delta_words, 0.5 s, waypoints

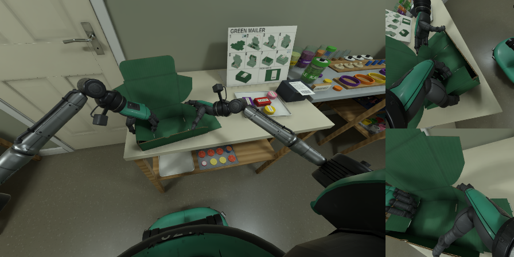R -17 422 382, -77 55 -31, -26 17 95, 96, tips 19 -36 107, 21 128 108, 4 128 109, -12 124 110, -29 119 90. L -187 422 311, -11 99 -3, -94 -11 -32, 56, tips 15 -11 124, 21 -82 125, 4 -82 125, -13 -81 122, -27 -84 109. Base. Head -11 45. Camera 477, 2 79 61, 100 -3 0

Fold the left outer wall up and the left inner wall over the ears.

R down 1 away 2 tipaway 0t496506503i500497502m500499501r500500500l500499500 L down 1 away 1 tipaway 0 close 2t499498501i500500501m500500500r500500500l500500500 B500500500
